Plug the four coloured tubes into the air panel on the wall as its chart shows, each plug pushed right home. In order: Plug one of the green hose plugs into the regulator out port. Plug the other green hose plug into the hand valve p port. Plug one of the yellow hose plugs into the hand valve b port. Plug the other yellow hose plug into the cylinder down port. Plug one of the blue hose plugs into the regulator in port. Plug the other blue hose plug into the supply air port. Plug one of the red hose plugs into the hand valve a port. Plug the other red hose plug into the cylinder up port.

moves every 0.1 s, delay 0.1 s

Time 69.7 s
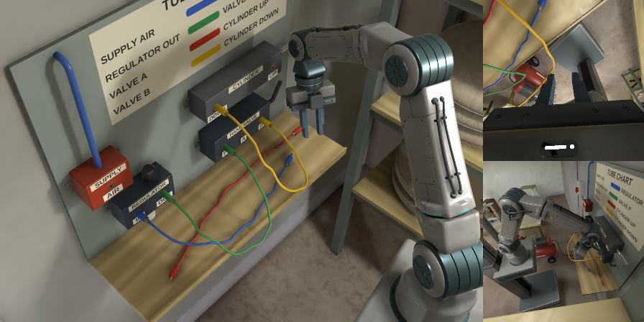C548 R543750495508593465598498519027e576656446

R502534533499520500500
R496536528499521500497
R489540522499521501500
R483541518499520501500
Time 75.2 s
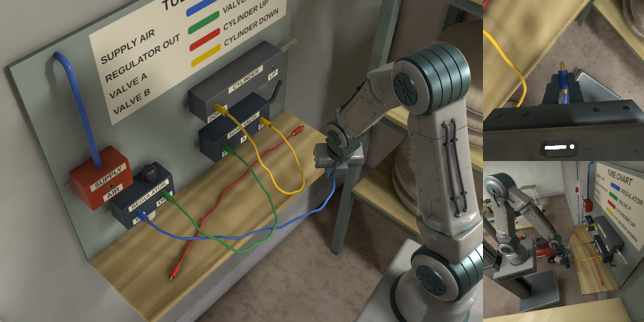C548 R556768474499597525600499509014e577637412

R484474454498492499500
R478475456499492499500
R472475458499492499500
R470475459499492499500
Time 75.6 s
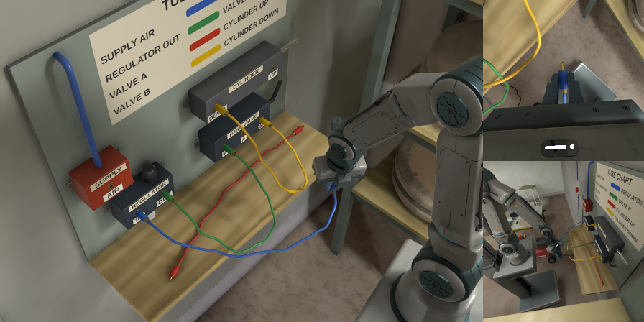C548 R549758455498597524598498520014e587633396

R467475462499492500500
R464476464500492501500
R461477466500492501500
R459478468500492501500
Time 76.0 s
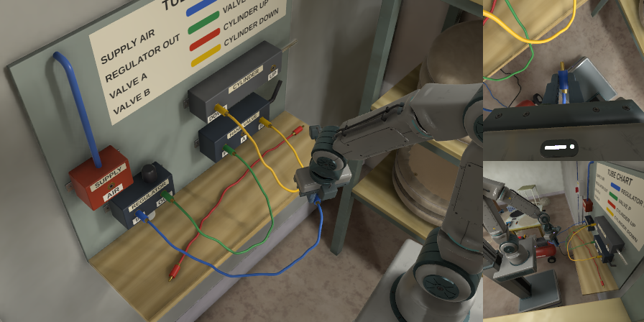C548 R535747440495597524595497531014e593632389

R457479470500492501500
R455480473501492501500
R453481476501492501500
R451483478500492501500
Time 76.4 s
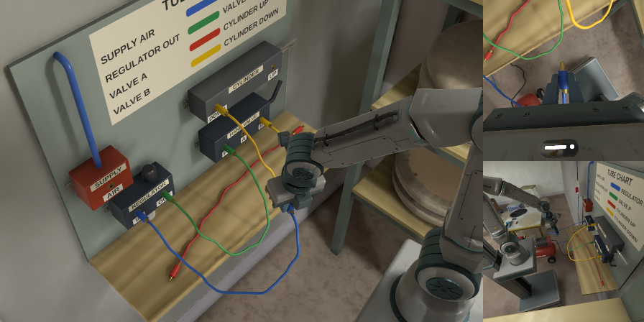C548 R517739428491597524591498541014e589632389

R449485481500492501500
R447487484500492501500
R446489488501492502500
R445490489501492502500
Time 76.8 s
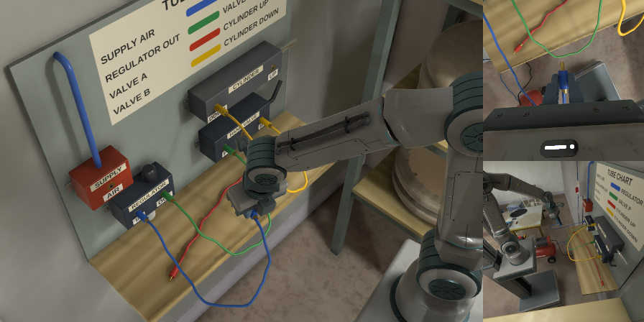C548 R496733420488597523586499551014e577634391

R445491491500492501500
R444491492500492501500
R444492495500493501500e462515513
R445493498501493501500
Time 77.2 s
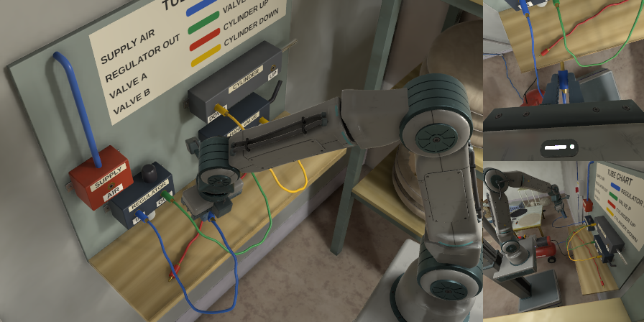C548 R473729417484596522580499560014e561639396

R445494502500493501500
R444494504500492501500
R446495509500493502500
R451496514501494502500
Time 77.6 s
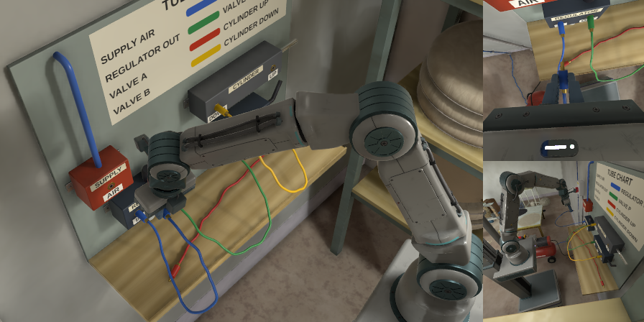C548 R451726418481596520573500568014e545648401

R462498517500496501500
R474499516
R487500511500499501500
hold
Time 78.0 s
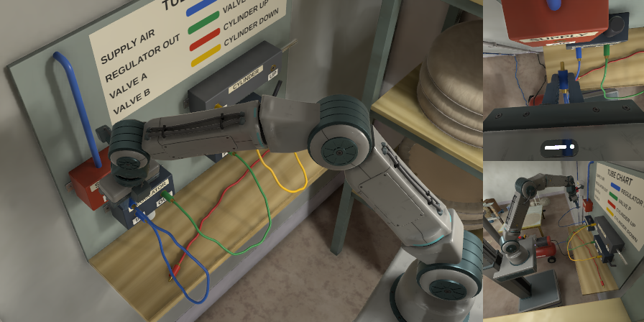C548 R437726424480596519570500571014e535656404

hold
hold
hold
hold
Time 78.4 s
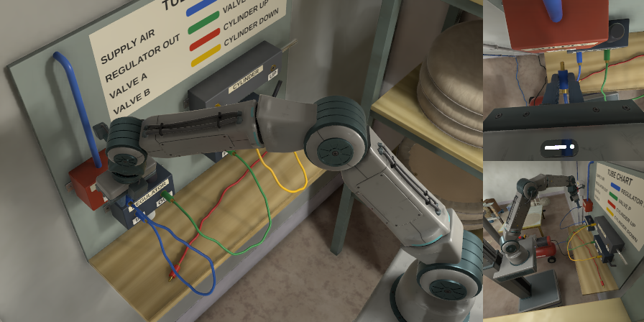C548 R436726425479596520570501572014e535656404

hold
hold
hold
hold
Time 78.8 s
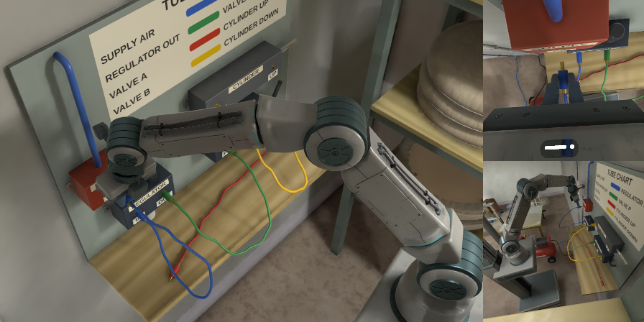C548 R436726425479596520570501572014e535656404

hold
R497499503
R494498506501500499500
R492499508
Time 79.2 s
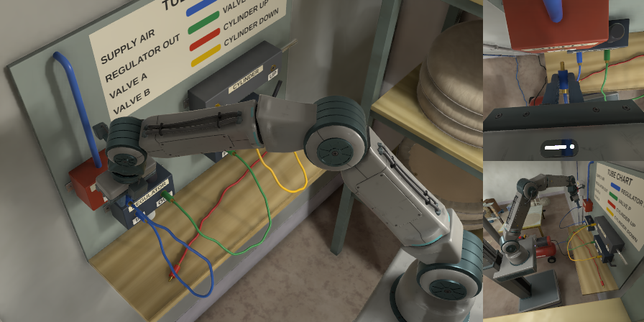C548 R436725425479596520570501572014e534657405

R492500507
R493500507
R494500507
R493500507500500501500
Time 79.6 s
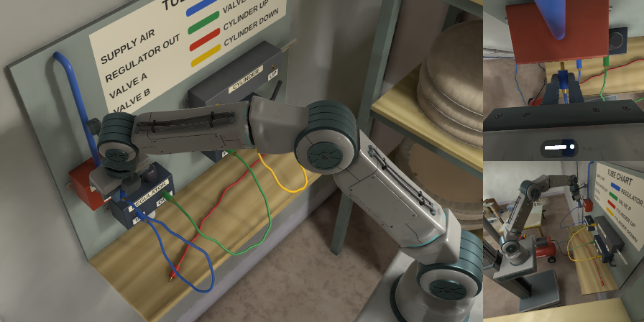C548 R433725428480596521570499572014e531660406

R493500507
R493500508501500502500
R493500509
R492500510502500502500
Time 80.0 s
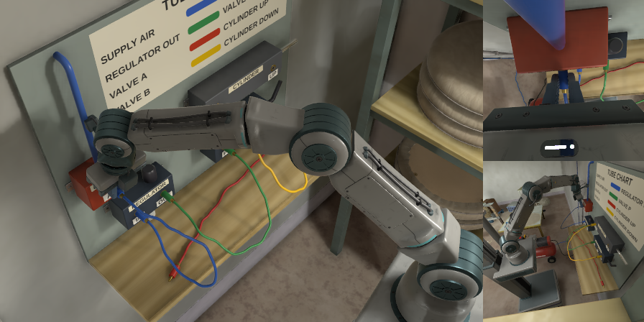C548 R431725430480596520570500572014e530662407

R492500510
R493500509502500502500
R492500510502500503500
R493500510
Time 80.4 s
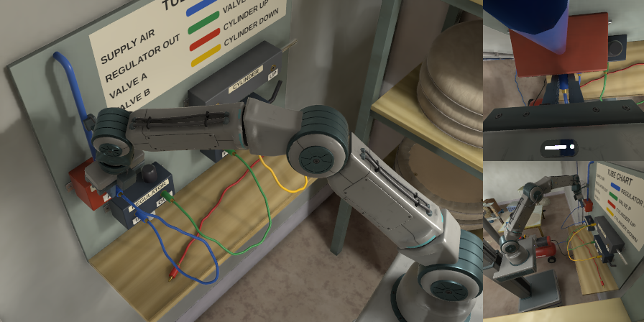C548 R430725430480596520569499572014e529663407

hold
R493500510
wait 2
R495500507502500502500
R498500503
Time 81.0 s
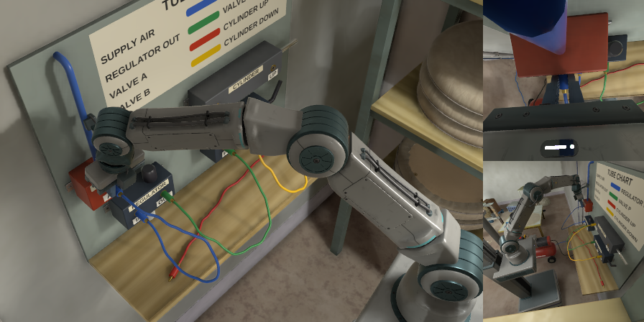C548 R430725430480596520569500572014e529663407

R500500500501500501500
R501500498
hold
R501500499
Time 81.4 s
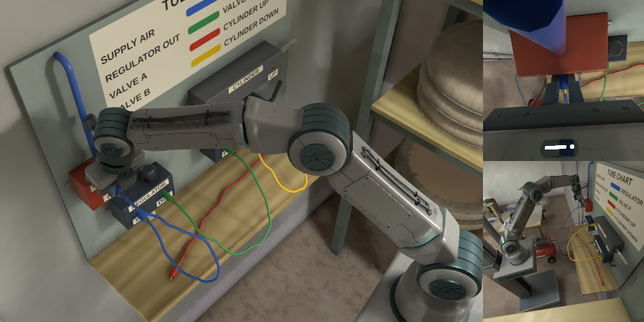C548 R430725430479596521569500572014e530662407

R501500499
R501500498
R501500498500500500511
hold
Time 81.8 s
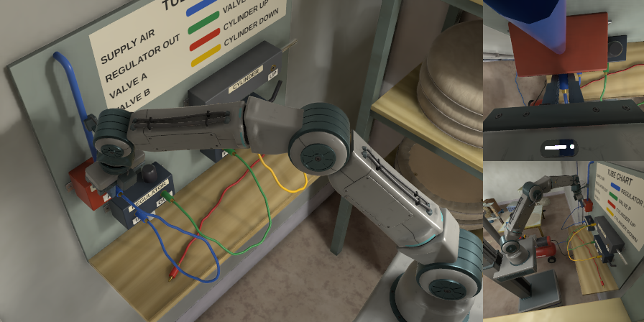C548 R431725430479595521569500572024e530662406

hold
hold
R502498500499501499500
R508488498499502499500
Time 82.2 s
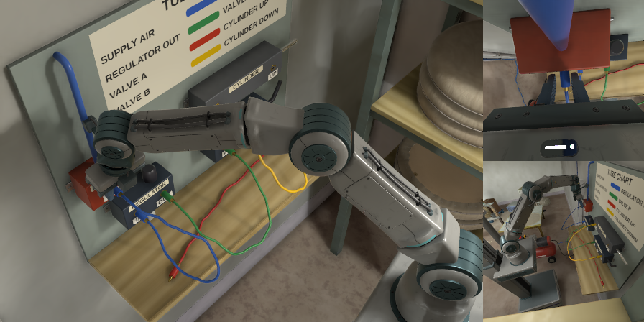C548 R431725429479596521569500572025e530662406

R518478496499504499500
R533474499498507499500
R546479505497510498500
R553486513497512497500
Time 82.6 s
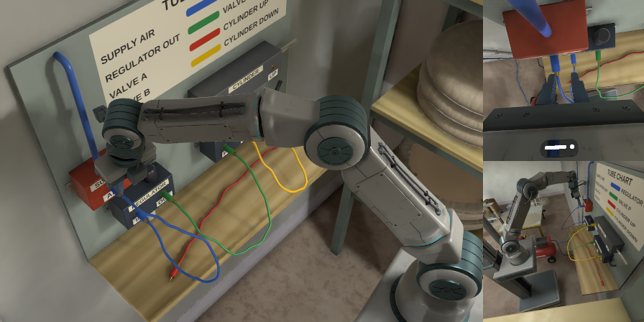C548 R443717429483596520576500565025e540653405

R555492516497513497500
R554496518496513497500
R554498519496512497500
R554500521496512497500
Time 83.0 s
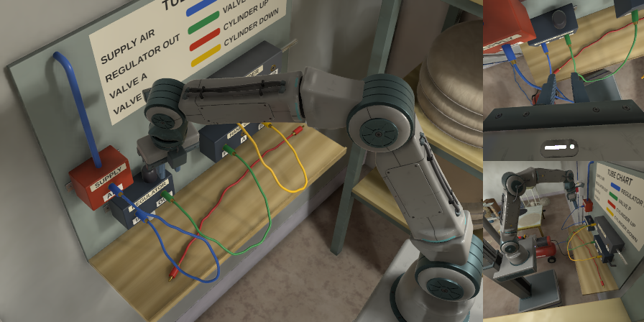C548 R465714436489598517586500551025e555643404

R553501522496512497500
R552502522496513498500
R552503523496513498500
R552504524496512498500
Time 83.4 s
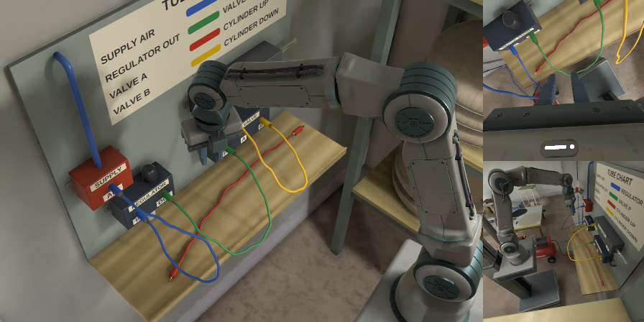C548 R486715445495599514594500535025e568638402

R550505525495512498500
R548507527495512498500
R547509529495513499500
R543512532496513499500
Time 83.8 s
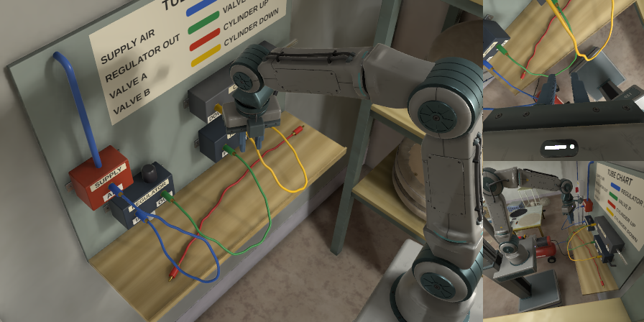C548 R506718456498600507598500518025e576635402

R540514535496513499500
R535518539495513499500
R532520541495513500500
R529521543495513500500
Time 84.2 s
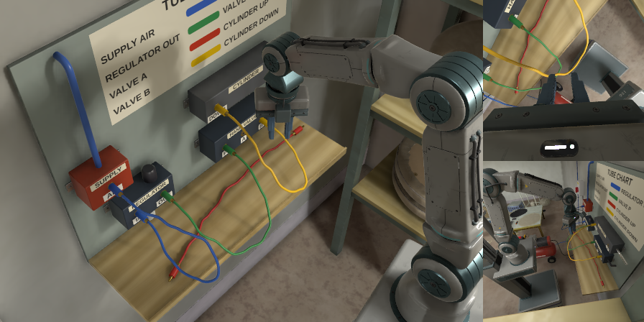C548 R522725471500600500600500500025e576637408

R526522543496513500500
R524523543496512500500
R523524543496512500500
R523524544496513501500e495518539
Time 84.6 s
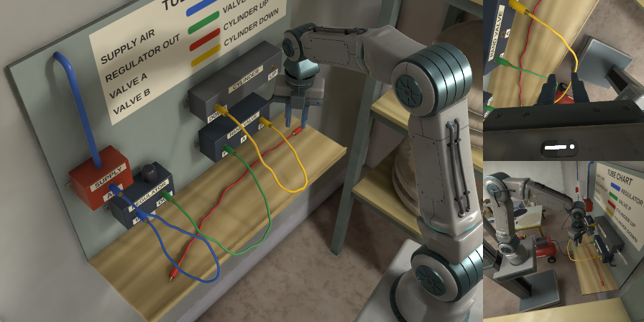C548 R532734489499600494598500482025e572642421

R521525544496513501500
R520526544496512502500
R518528543496512502500
R517530543496513502500
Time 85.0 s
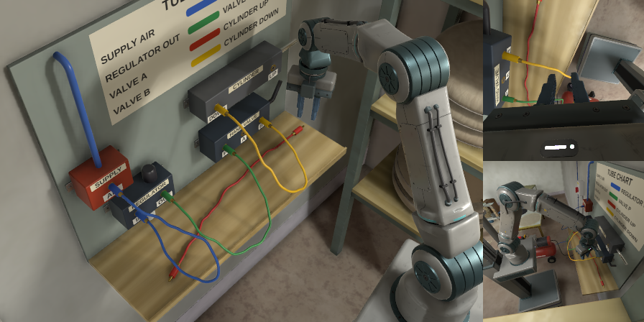C548 R540745507495599488594500465025e571651438

R515532542496513502500
R510536540496513502500
R505539538497513502500
R500542535497513502500
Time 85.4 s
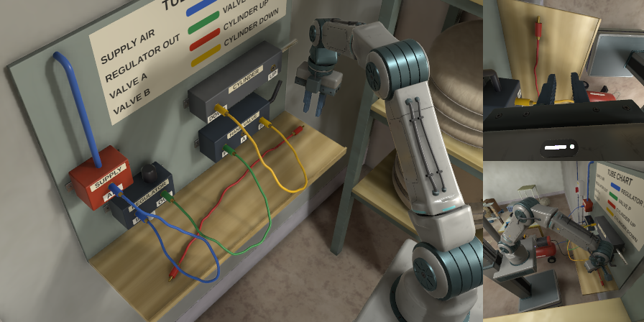C548 R545759524490598483585500448025e570667455

R496544532497513503500
R493545529497513503500
R491543527497512503500
R491536521498509502500
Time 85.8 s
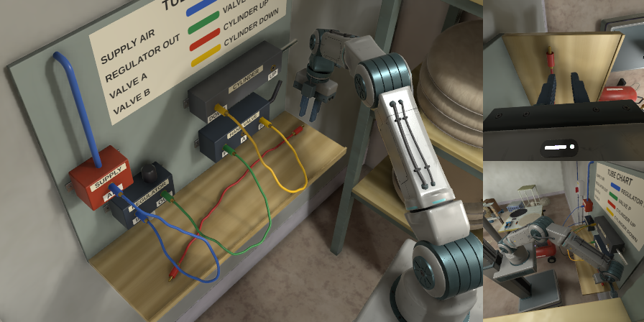C548 R543777536483597480574499433025e570686468

R492527516499507502500
R495514508
hold
R500499500500500500500
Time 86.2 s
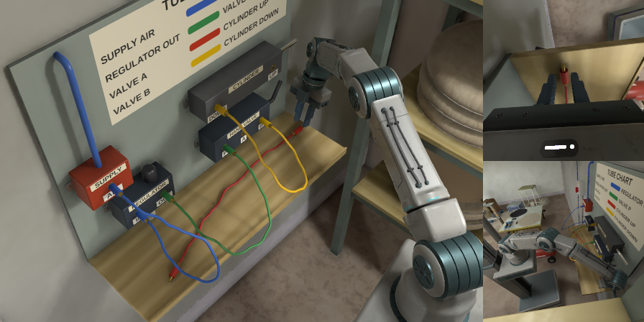C548 R541785540480596480570500429025e570695472

hold
hold
R497505496501499500500
R494510493501498500500
